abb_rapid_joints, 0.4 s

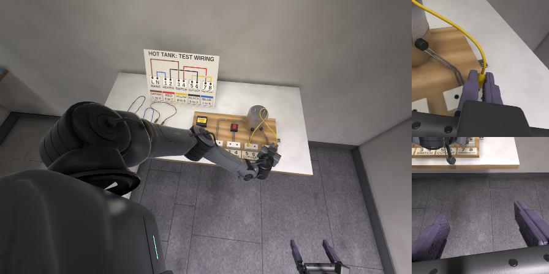R joints 34 48 -60 100 -35 -7 -143, 494 -101 1061, 33 68 -65, 94 -32 14, 94. L joints 34 16 -79 42 37 -48 79, 637 304 916, 73 51 -45, 57 -82 0, 11. Torso joints 657. Base. Head 71 63. Camera 181 60 1770, 15 43 -89, 95 -33 0
T_ROB_R: MoveAbsJ [34.4,48.4,-60.4,100.3,-35.4,-6.6,-143.0], vmax, fine, tool0;
T_ROB_R: g_MoveTo 94.0;
T_ROB_L: MoveAbsJ [34.2,16.1,-78.7,42.2,36.8,-48.4,79.2], vmax, fine, tool0;
T_ROB_L: g_MoveTo 10.8;
Set_torso [656.8];
Set_base [0.0,0.0,0.0];
Set_head [70.9,62.9];

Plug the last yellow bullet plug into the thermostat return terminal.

T_ROB_R: MoveAbsJ [34.4,48.5,-60.4,100.3,-35.4,-6.6,-143.0], vmax, fine, tool0;
T_ROB_L: MoveAbsJ [34.1,13.6,-78.7,37.3,35.9,-46.0,81.1], vmax, fine, tool0;
T_ROB_L: g_MoveTo 0.2;
Set_base [-0.1,-0.1,0.0];
Set_head [70.8,63.0];
